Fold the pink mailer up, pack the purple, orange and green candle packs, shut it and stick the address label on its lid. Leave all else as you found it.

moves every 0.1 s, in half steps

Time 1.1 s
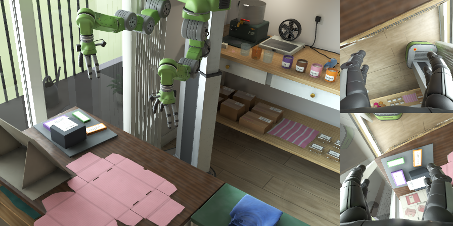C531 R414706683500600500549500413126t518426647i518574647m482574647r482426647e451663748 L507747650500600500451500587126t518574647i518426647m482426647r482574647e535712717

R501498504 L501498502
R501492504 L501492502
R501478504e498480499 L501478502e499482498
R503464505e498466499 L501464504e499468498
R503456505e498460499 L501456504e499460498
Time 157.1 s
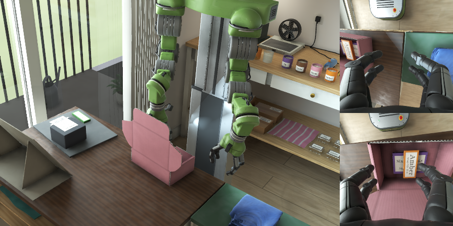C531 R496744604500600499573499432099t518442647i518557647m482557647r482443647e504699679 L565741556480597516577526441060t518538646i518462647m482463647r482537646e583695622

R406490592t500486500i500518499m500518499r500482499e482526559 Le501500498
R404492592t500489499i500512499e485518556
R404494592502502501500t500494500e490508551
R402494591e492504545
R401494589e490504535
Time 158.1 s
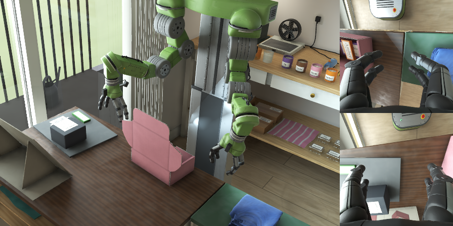C531 R444741647501600499572498431126t518425646i518575646m482575646r482425646e495704698 L565740557480597516577526441060t518538646i518462647m482463647r482537646e583695622

R393494579e455502496 Le500498500
R393494579501502502500e451496497
R393494581501504502500
R395496581e437490501
R398498576e437486503
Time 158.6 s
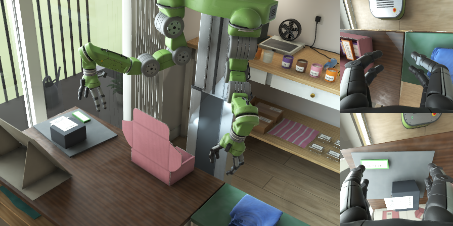C531 R416740667501600499571498429126t518425646i518575646m482575646r482425646e482702698 L565740557480597516577526441060t518538646i518462647m482463647r482537646e583695622

R414508565e445488506
R434520552e459496507
R462526531e480506505
R484522514501502504500
R496514507
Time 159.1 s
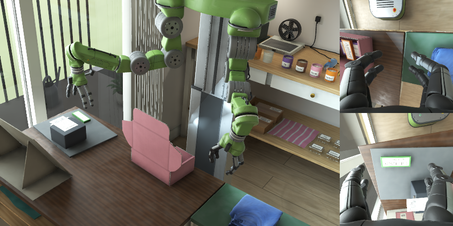C531 R401745678501600500571499429126t518425646i518575646m482575646r482425646e472701699 L565740557480597516577526441060t518538646i518462647m482463647r482537646e583695622

hold
hold
hold
hold
hold
R502500501
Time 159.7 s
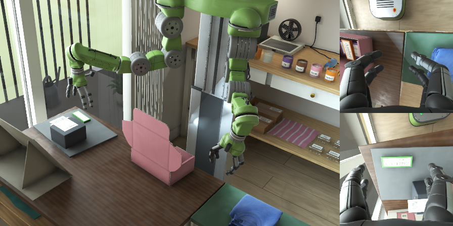C531 R401745678500600500570500429126t518425646i518575646m482575646r482425646e473701699 L565740557480597516577526441060t518538646i518462647m482463647r482537646e583695622

R504500499
hold
R502498501
hold
hold
R501512502
